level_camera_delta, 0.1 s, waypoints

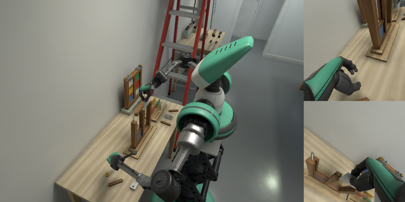R -2 799 1016, 4 100 -1, -91 4 40, 0, tips 15 39 124, 23 53 126, 6 54 125, -10 43 56, -22 42 51. L -143 1059 697, 14 99 9, 52 1 -86, 30, tips 15 -24 124, 24 -69 126, 6 -69 125, -10 -40 66, -22 -39 59. Base. Camera 1158, 3 62 78, 100 -5 0

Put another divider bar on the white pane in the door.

R500499500500500500501t503520492i498489496m499492496r500499500l501499501 L499544451493510512501t500500500i500501500m500501500r500500500l500500500 B500500500
